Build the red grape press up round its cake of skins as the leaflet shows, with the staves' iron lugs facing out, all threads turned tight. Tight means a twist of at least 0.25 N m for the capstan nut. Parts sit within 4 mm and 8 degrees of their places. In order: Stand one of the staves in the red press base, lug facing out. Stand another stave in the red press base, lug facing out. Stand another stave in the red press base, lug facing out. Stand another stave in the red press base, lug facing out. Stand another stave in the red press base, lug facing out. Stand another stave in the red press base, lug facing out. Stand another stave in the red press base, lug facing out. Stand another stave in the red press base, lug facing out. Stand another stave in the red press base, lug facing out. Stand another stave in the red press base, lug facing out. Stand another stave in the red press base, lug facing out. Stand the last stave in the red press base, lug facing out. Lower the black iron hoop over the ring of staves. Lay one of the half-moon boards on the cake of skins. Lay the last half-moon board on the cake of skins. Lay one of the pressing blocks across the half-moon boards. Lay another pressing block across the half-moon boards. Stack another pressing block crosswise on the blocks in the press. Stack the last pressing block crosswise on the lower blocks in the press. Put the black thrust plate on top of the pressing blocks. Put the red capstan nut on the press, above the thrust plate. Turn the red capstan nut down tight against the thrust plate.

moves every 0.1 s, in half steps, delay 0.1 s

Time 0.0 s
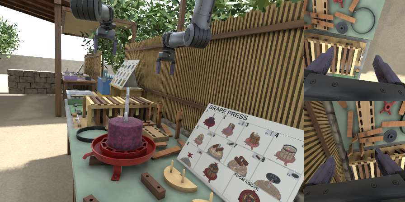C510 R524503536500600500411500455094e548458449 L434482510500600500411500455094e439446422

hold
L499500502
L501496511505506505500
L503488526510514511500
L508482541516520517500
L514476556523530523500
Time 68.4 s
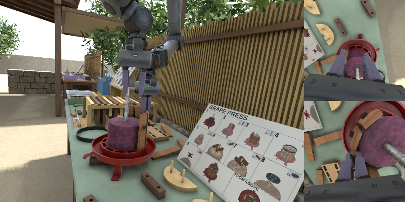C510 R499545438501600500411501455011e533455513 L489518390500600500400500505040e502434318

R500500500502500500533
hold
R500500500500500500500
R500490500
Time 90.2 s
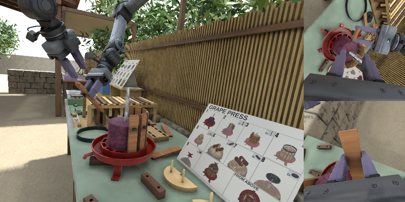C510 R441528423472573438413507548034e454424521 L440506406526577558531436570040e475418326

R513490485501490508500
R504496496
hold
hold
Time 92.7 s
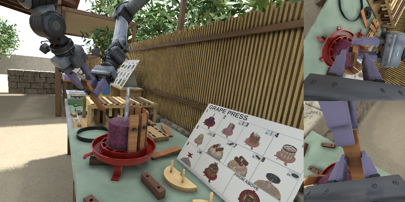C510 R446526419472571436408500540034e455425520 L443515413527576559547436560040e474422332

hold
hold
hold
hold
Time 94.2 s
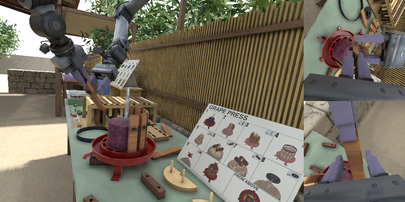C510 R447524420472571436408500540053e455423523 L443515412527576559547436561011e474422332

R563476557509508487500e533492564 L500480470484490499500
R572502569511508485500 L525498466466480501500
R584520572513510485500 L546518470456472501500
R591524563515512485500e545514537 L550526476454470502500
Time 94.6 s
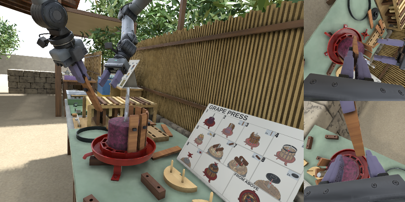C510 R460518434475578442411505545053e460421536 L445513407522584550542446573011e476419326

R598524553515512485500e553524532 L548528478454468506500
R603524540515514485500 L546530478455466510500
R608524528517514485500 L552534478457466509500
R610524522517514483500 L554534478459466513500
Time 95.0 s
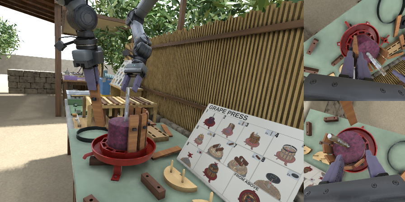C510 R481524446479586454417509554053e471425543 L456519402509597521522477595011e479422326

R609522514517514485500 L567538481467474513500
R611522503519516484500 L577542486
R605530486519516484500 L574546500
R592542469519516486500 L558550524e516528521
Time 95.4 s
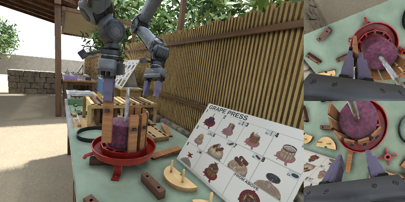C510 R506529449486594468425511565053e479435538 L470527398500600500505500600011e482429330

R572564472519516488500 L537542543
R551588486517516489500 L515528543
R534602497517514489500 L504516528
R522608502517514491500 L499506512
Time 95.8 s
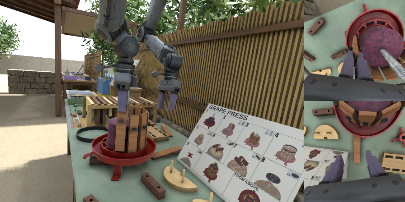C510 R522540444491598481433508574053e492448526 L479536404500600500505500600011e485435336

R518610505515514491500
R517610507515512491500
R515592509513510493500
R510564505508508495500
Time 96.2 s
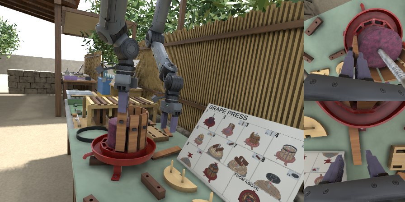C510 R527568445498600496443502582053e504456513 L479537406500600500505500600011e484436337

R504538506504504498500
hold
R500502500
hold
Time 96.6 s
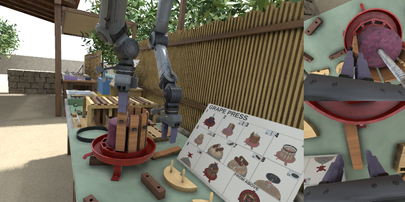C510 R529577446500600500446500584053e508458506 L479537406500600500505500600011e484436337

hold
L500500500500498500500
hold
L502504500498498498500
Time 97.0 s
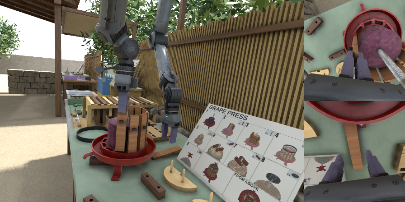C510 R529577446500600500446500584053e508458506 L479537406500600500505500600011e484436337

L502508500
L500510502500500500500
L498510500
L500512498
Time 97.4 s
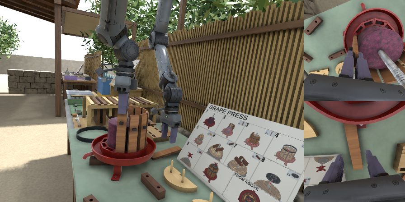C510 R529577446500600500446500584053e508458506 L479539407500600499504501600011e485437338

L500512500
L500510500
L500510500
L500510500
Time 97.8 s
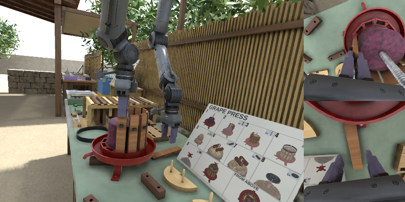C510 R529577446500600500446500584053e508458506 L479542406500600499504501600011e485437339

L500510500
L500512500
L500512500
L500510500
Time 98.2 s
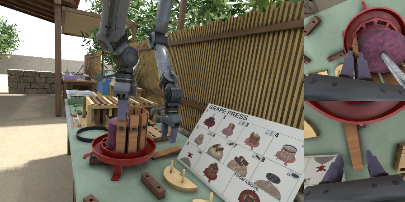C510 R529577446500600500446500584053e508458506 L479544406500600499504501600011e485438340

L500506500
L500500500
hold
hold
hold
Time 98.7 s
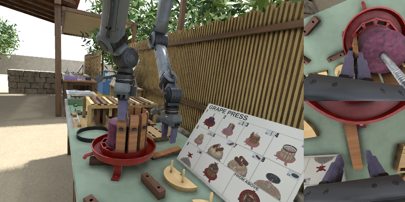C510 R529577446500600500446500584053e508458506 L479545407500600499504501600011e485438340

hold
hold
L500500500500500500529
hold
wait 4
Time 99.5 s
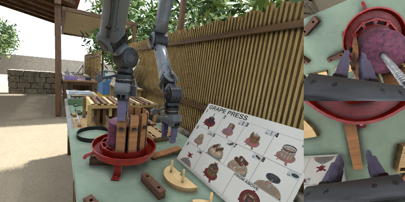C510 R529577446500600500446500584053e508458506 L479545407500600499504501600032e485438340

hold
hold
R502500502 L502496500
R511504507 L502476500
R519514513 L498454500502500500500
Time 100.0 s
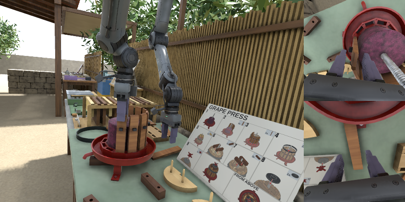C510 R529577446500600500446500584053e508458506 L479544407500600499504501600040e485438340

R521530512 L489428511510496501500
R519546511 L482410523518492503500
R510554505 L473406534522490502500
R504556504 L465408543526490502500
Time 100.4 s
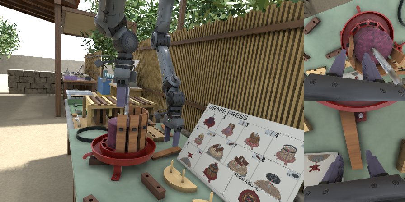C510 R533582448500600500446500584053e512459502 L478532408499600505502495600040e485434333

R500544500 L462408547528488502500
R500528498 L462410547528488500500
R500514502502502500500 L462410549528490500500
R500504502 L463414545524492500500
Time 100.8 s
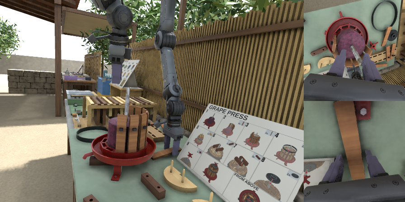C510 R534594449500600500446501584053e517459490 L469509419496596527493473596040e483428327

L473432534518494501500
L482456523512496499500
L491480511
hold
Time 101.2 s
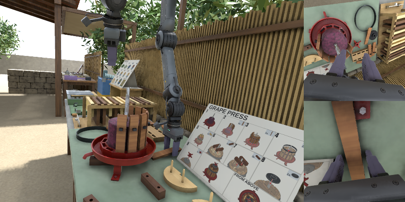C510 R534594449500600500447500585053e518459488 L463494427495592540488460591040e481425326

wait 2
R500500500500500500460
R500500500500500500460
R500500500500500500460
hold
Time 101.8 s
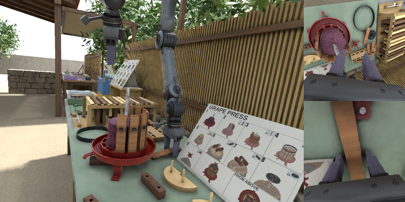C510 R534594449500600500447500585053e518459488 L463493427495591540488459591040e481425326

hold
R500500500500500500460
R500500500500500500490
R500500500500500500490
R506492506500500500490 L500506504500490500500
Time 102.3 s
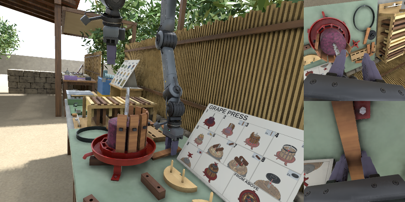C510 R534594449500600500447500585033e518459488 L463493427495591540488459591040e481425326

R519476515 L503518510498476500500
R536454525498502500500 L504532520498458500500
R548432530496504498500 L504542524500438500500
R540416527494512494500 L504542520500438500500
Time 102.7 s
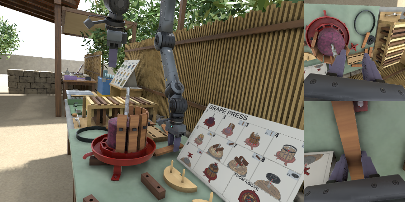C510 R538589451500600500447500585033e516459499 L463497429488592538472460587040e483429328

R513404509489522489500 L503532516500454502500e523530518
R488396495485528485500 L501520510502472502500e513516509
R479394490482532481500 Le506506502
R477394494484534479500
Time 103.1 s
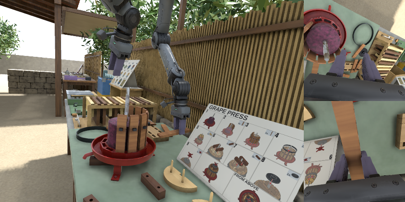C510 R542568454507599492461511591033e512454522 L464504433475591532443459571040e488436332

R470396498484534477500
R457410509484536475500
R438428523486538473500
R422450528486536471500
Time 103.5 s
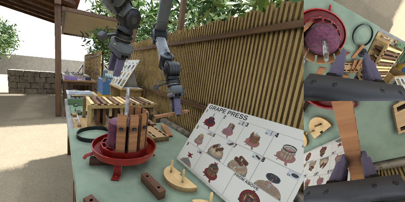C510 R535545455520595476489526596033e510443542 L464504433474591532442459571040e488436332

R408470523487536467500
R401478512489536465500
R398478500491534465500
R397478490491532465500
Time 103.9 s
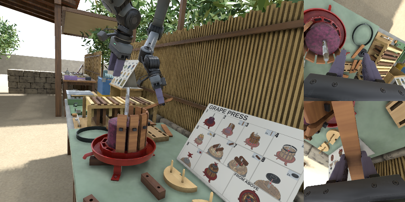C510 R516537460533586460523533591033e503436550 L464504433474591532442459571040e488436332

R396480484493530462500
R398478478495530462500
R398478472495528462500
R403478465495524462500
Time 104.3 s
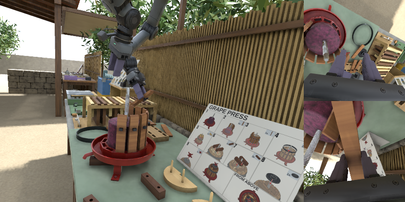C510 R493532456544572447553527581033e492437544 L464504433474591532442459571040e488436332

R406478453497522464500
R411480443497520466500
R417484434498516468500
R429488443500512474500
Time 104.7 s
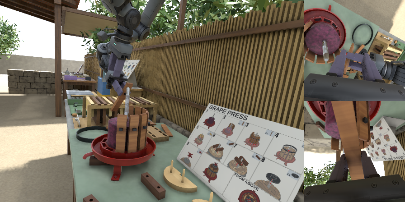C510 R472527447552557436572511569033e478441529 L464504433474591532442459571040e488436332

R445494468501508482500e442488430
R465500493501506490500e459484459
Re483492485
hold
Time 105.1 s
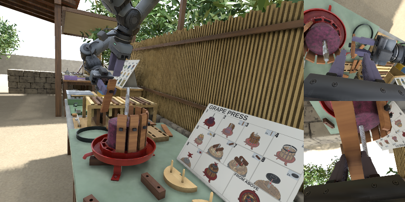C510 R459525438555548432577500563033e466439513 L464504433474591532442459571040e488436332

R502502500500500500500
hold
hold
hold
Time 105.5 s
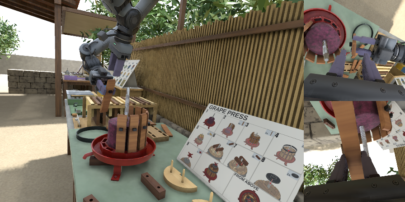C510 R459526439555548432577500563033e466439512 L464504433475591532442459571040e488436332

L498512504500498500500
L495526508502496500500
L491540513502494500500
L487548515502494498500
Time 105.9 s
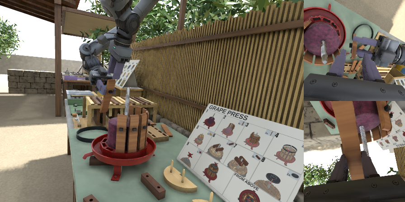C510 R459526439555548432577500563033e466439512 L463508434474591532441459569040e489436333

L489540513502496498500
L491524509
L494512504
hold
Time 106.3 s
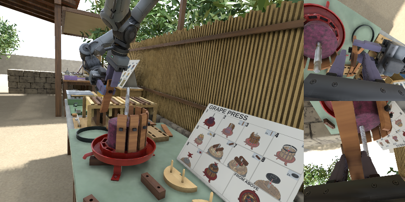C510 R459526438555548432577500563033e466439512 L461516437474591532439459567040e489438336

hold
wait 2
L500500500500500502460
hold
hold
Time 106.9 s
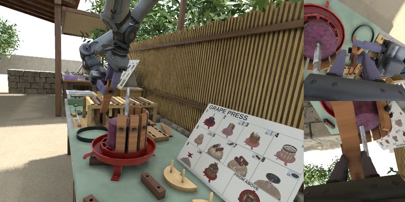C510 R459526439555548432577500563033e466439512 L461516437474591532439458567040e489438337

hold
hold
hold
hold
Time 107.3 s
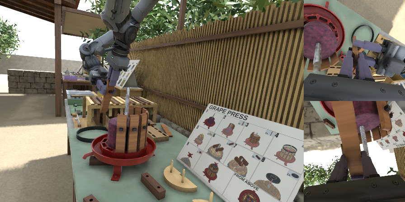C510 R459526439555548432577500563033e466439512 L461516437473591532439458567011e489438336

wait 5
L498498500
hold
hold
R502500500500500500520
hold
hold
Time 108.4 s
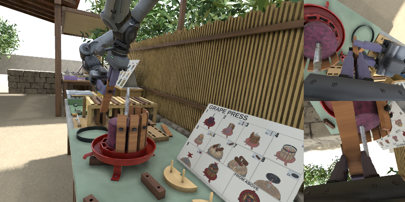C510 R459525439555548432577500563033e466439512 L461516437474591532439459568011e489438337

hold
L502500500
R498500500
R496498502
